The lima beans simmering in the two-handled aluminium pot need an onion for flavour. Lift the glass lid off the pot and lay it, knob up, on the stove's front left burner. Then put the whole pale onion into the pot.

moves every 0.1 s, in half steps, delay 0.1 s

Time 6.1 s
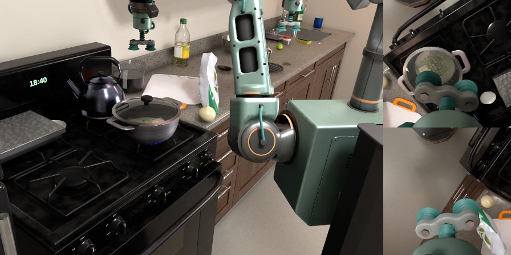C527 R578557541500600499401500484040e638523498 L468570510500600499401500484040e527517471

hold
L502506511
L504518528e502504509
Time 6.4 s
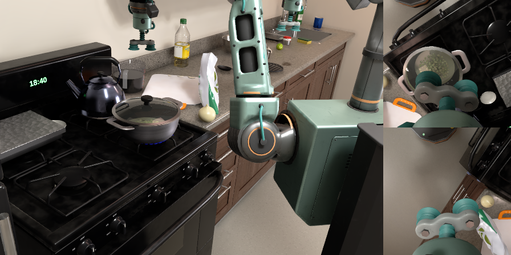C527 R578557541500600499401500484040e638523498 L468571511500600499401500484040e527517471

L507532549e501510521
L511544568
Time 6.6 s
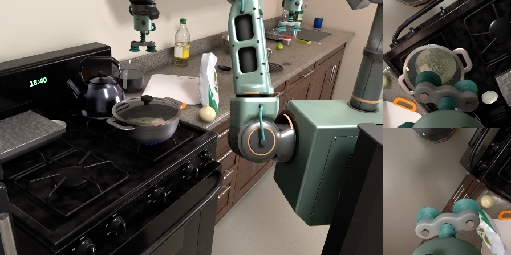C527 R578557541500600499401500484040e638523498 L469574515500600499401500484040e527518473

L512552581
L513556585
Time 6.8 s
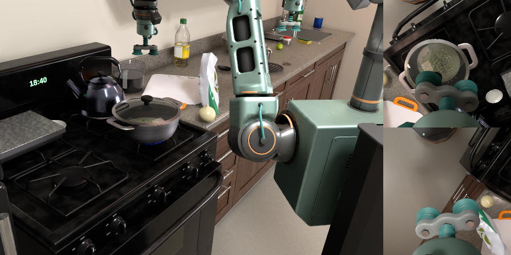C527 R578557541500600499401500484040e638523498 L470579524501600499401500484040e526521478

L514556583502500500500
L512560581
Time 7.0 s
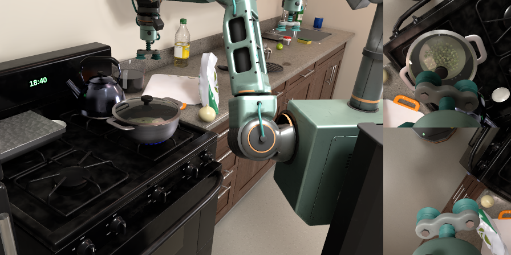C527 R578557541500600499401500484040e638523498 L471586533501600499401500484040e525524483

L510564570
R502500500 L509572560
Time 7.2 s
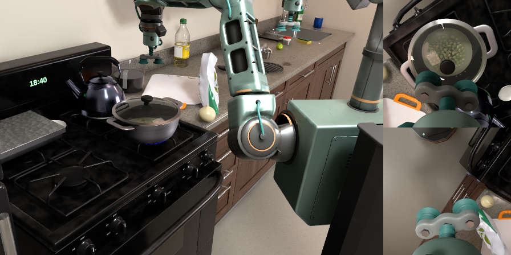C527 R578557541500600499401500484040e638523498 L473592540500600499401500484040e523528488

L507568541501500502500
L503554521
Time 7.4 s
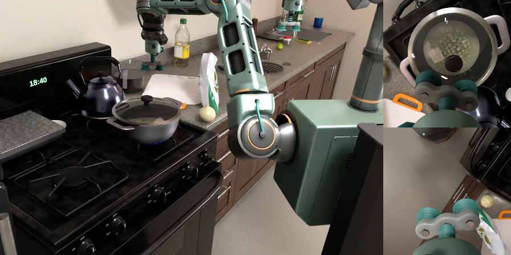C527 R578557541500600499401500484040e638523498 L473600545500600499401500484040e524532493

L503532507
hold
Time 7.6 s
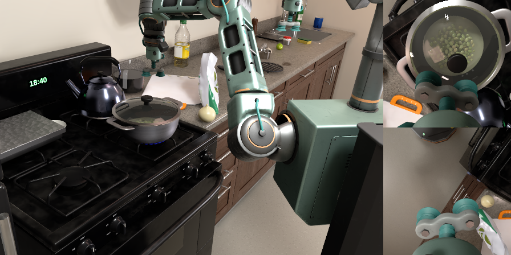C527 R578557541500600499401500484040e638523498 L474604546500600499401500484040e525533496

hold
hold
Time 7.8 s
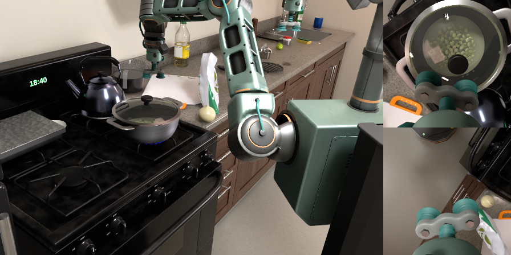C527 R578557541500600499401500484040e638523498 L474604546500600500401500484040e525533496

L500504500
L500520498
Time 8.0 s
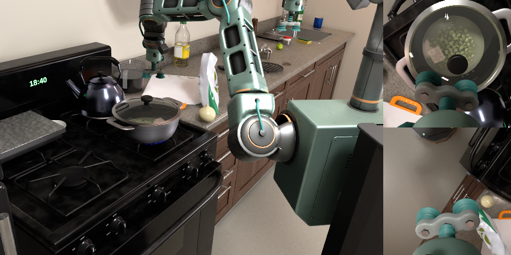C527 R578557541500600499401500484040e638523498 L473604546500600500401500484040e525533496

L502540499500500500460
L503558497
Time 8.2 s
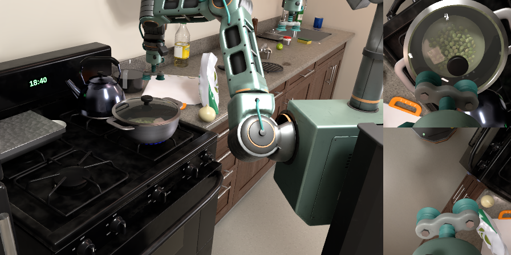C527 R578557541500600499401500484040e638523498 L474607546500600500401500484040e525534496

L502566499
L502558499
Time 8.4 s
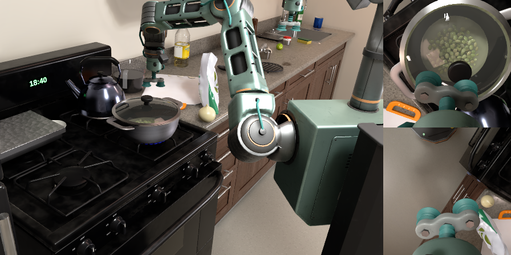C527 R578557541500600499401500484040e638523498 L474615546500600500401500484000e527538501

L502542499
L500528498
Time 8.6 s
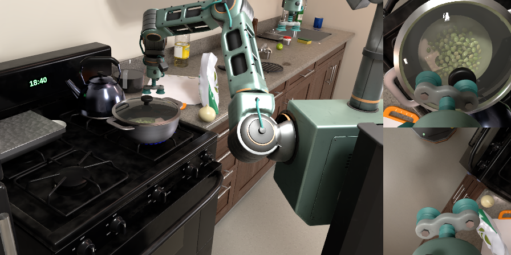C527 R578557541500600499401500484040e638523498 L474620546500600500401500484000e528540502

L500520500
L500510500
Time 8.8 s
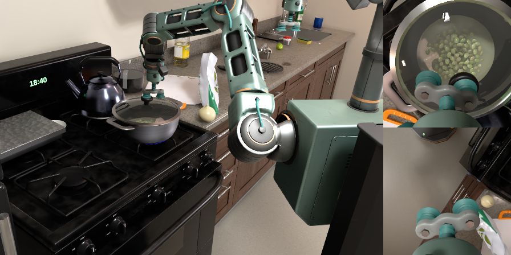C527 R578557541500600499401500484040e638523498 L474622546499600500401499484000e528541503

hold
hold
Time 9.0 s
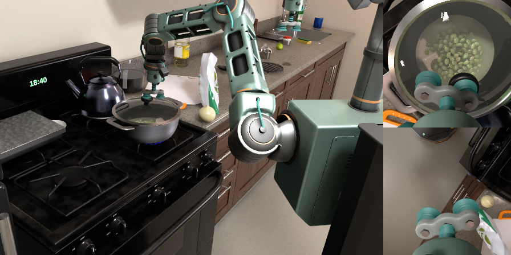C527 R579557541500600499401500484040e638523498 L474622545498600499401498484000e529541504

L500492500
L500476500e490492491
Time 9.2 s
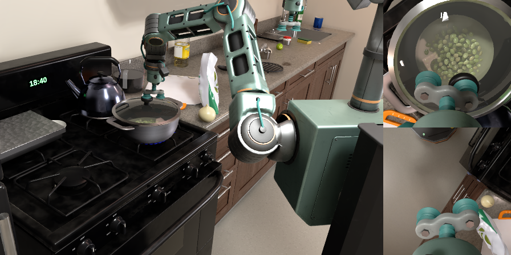C527 R578557541500600499401500484040e638523498 L474622545498600499401498484000e529541504

L497458497
L496452491
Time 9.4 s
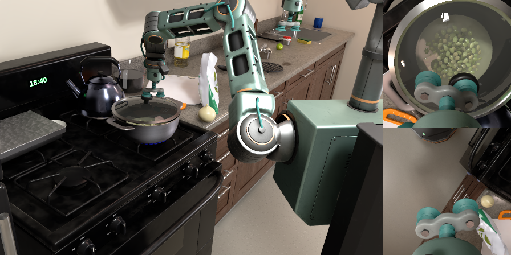C527 R578557541500600499401500484040e638523498 L474619546497600499401497484000e530540503

L493454486
L491466486
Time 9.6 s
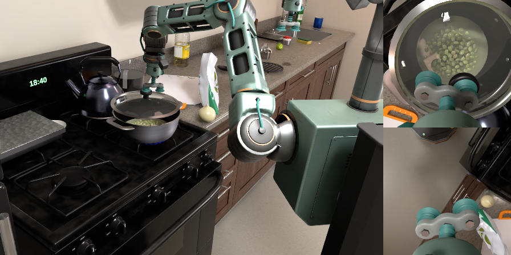C527 R578557541500600499401500484040e638523498 L473614544497600499401497484000e529537501

L494482490
hold
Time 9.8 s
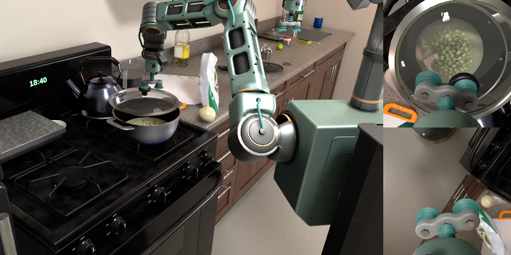C527 R578557541500600499401500484040e638523498 L472612543497600499401497484000e529536500

hold
L502496500502500492500
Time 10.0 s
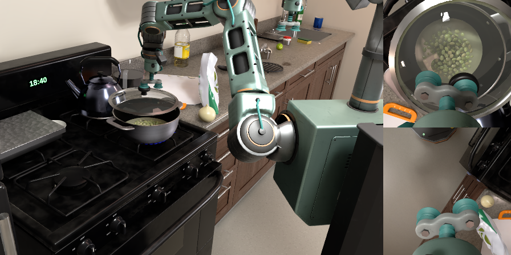C527 R578557541500600499401500484040e638523498 L472612543497600499401497484000e529536500

L502496499
L500496498502500492500
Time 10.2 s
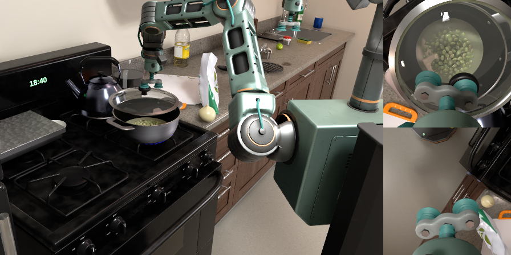C527 R578557541500600499401500484040e638523498 L472612543499600500401499484000e528536499

hold
hold
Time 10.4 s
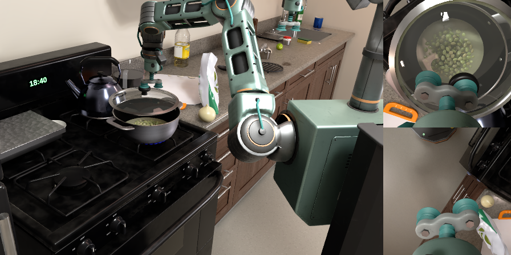C527 R578557541500600499401500484040e638523498 L472612543499600500401499484000e527536499

L488498481
L473498457
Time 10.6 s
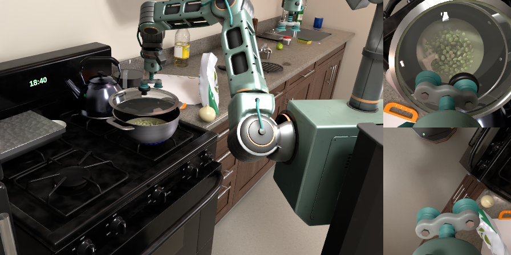C527 R578557541500600499401500484040e638523498 L471612542499600500401499484000e527536499

L456496434
L443496417
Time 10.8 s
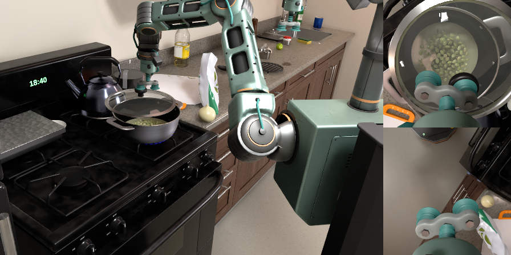C527 R578557541500600499401500484040e638523498 L467612536499600500401499484000e526535498

L437498409499498494500
L435498409
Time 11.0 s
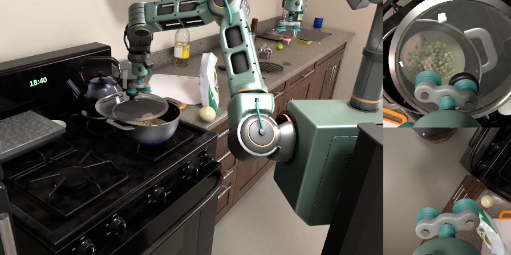C527 R578557541500600499401500484040e638523498 L460612527500600500401500483000e523534496

L435498409
L437498409
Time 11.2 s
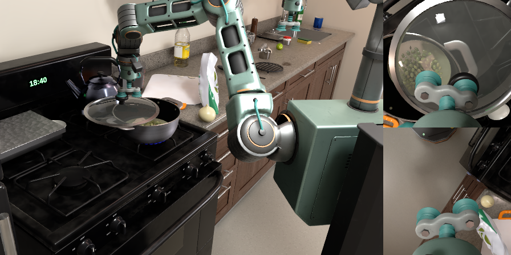C527 R578557541500600499401500484040e638523498 L453612517500600500401500483000e518534494

L437498409
L437496409
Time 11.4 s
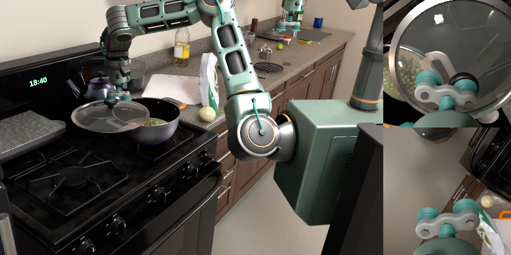C527 R578557541500600499401500484040e638523498 L446612508500600500401500483000e513534492

L437498407
L437500407
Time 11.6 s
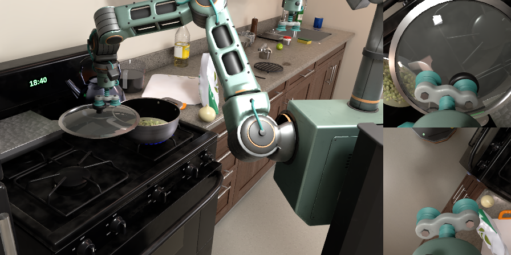C527 R578557541500600499401500484040e638523498 L439612498500600500401500483000e508534489

L438512412e441518478
L443528419499500496500e438526484
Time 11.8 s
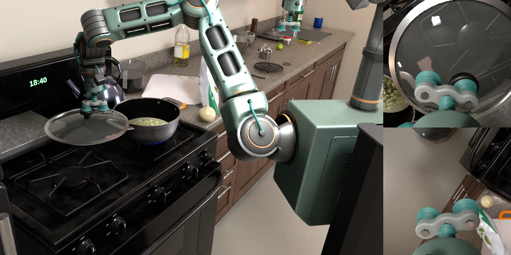C527 R578557541500600499401500484040e638523498 L432613489500600500401500483000e501536487

L455558438e445534491
L471582458e450544503
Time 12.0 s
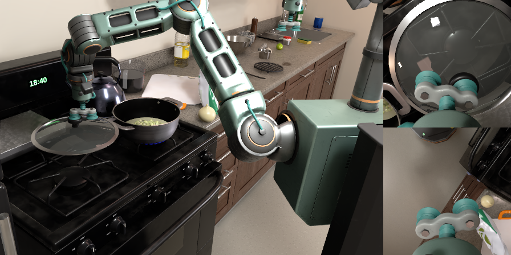C527 R578557541500600499401500484040e638523498 L427618482499600500401499483000e495539486

L487596478e460548513
L497590495e471544518
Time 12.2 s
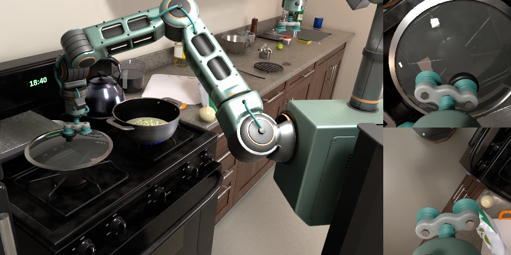C527 R578557541500600499401500484040e638523498 L425629479499600500401499483000e491545488

L504572501e478536513
L504548501e486524507
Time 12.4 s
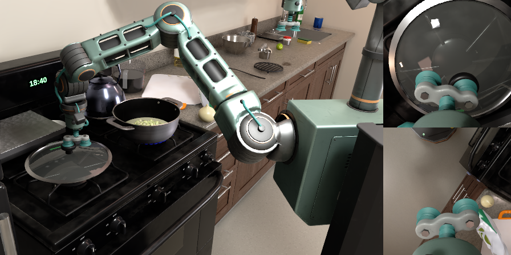C527 R578557541500600499401500484040e638523498 L425637479500600499401499483000e489549491

L502530499e489514502
L502520499e492508498
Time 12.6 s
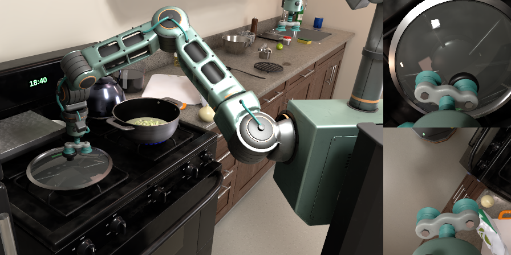C527 R578557541500600499401500484040e638523498 L425641479499600499401499483000e488552492

L502510500e495504497
Le497498495
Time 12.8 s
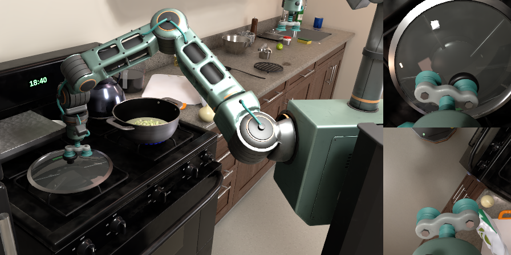C527 R578557541500600499401500484040e638523498 L425642479499600500401499483000e487552492

Le497496493
Le497496493
Le497496493
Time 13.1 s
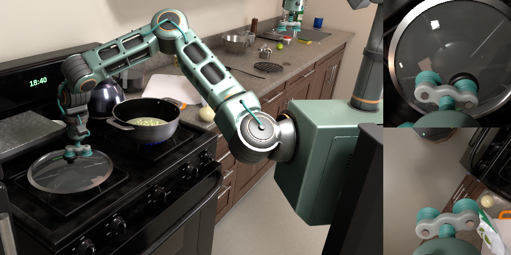C527 R578557541500600499401500484040e638523498 L425642479499600500401499483000e487552492

Le496496493
L500500500500500500530
hold
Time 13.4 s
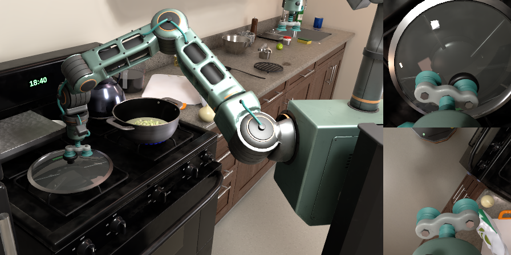C527 R578557541500600499401500484040e638523498 L425642479499600500401499483000e488552493

hold
hold
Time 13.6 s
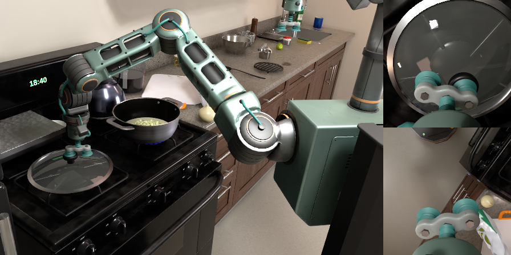C527 R578557541500600499401500484040e638523498 L425642479497600499401497483040e488553493

hold
hold
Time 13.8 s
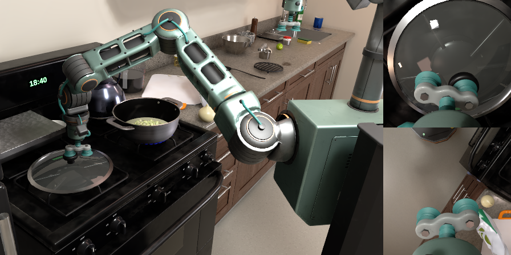C527 R578557541500600499401500484040e638523498 L425642479499600500401498483040e488552492

hold
L500500500500500498500e496484483
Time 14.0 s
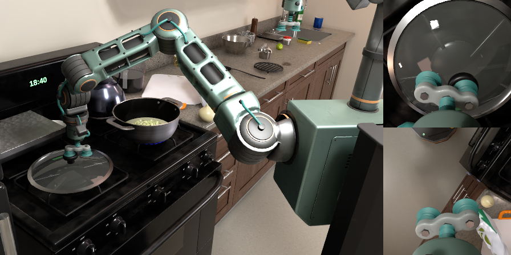C527 R578557541500600499401500484040e638523498 L425642479499600500401499483040e487552492

L500500500e496468466
Le497462460
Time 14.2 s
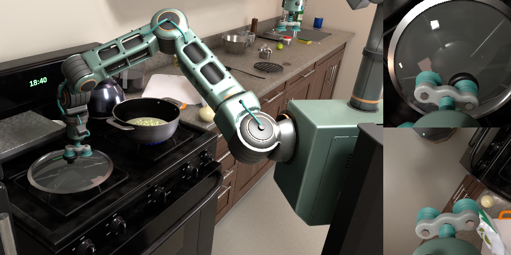C527 R578557541500600499401500484040e638523498 L425642479500600500401500483040e487549489

L502496499e498464463
L502476500e507466471
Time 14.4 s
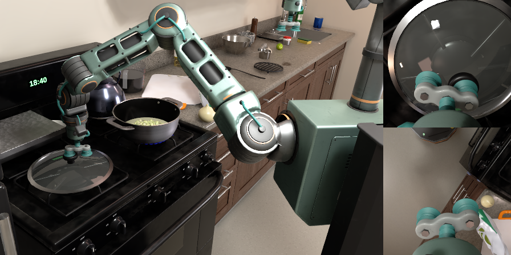C527 R578557541500600499401500484040e638523498 L425642479500600500401500483040e486545484

L503450503
L512424511502500500500
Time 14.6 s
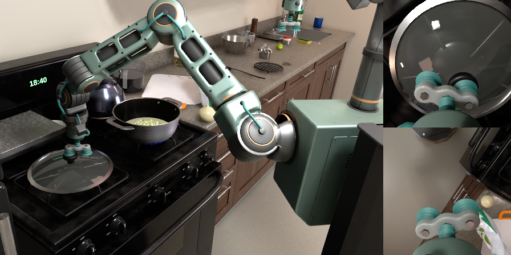C527 R578557541500600499401500484040e638523498 L425639479500600500401500483040e488542482

L526408522506500501500
L546416541510500502500
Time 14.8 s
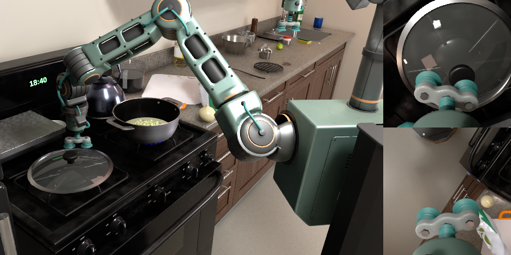C527 R578557541500600499401500484040e638523498 L426631481500600501401500483040e493536480

L563438558514500501500
L574466570516500502500
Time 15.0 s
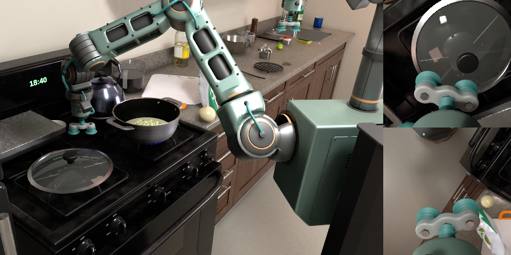C527 R578557541500600499401500484040e638523498 L430624484499600504401499483040e497533480

L579486578518500502500
L582496581520500503500
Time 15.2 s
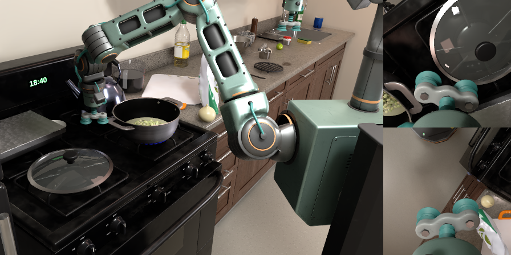C527 R578557541500600499401500484040e638523498 L440619493497599511401499483040e508528481

L584498579520500503500
L585500577520500503500
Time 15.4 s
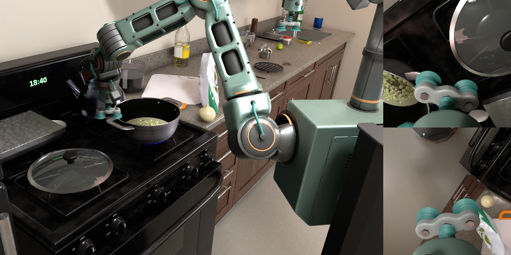C527 R578557541500600499401500484040e638523498 L449619502496598518401499483040e515525482

L582500579520502503500e562492514
L582500579520502503500e564494517
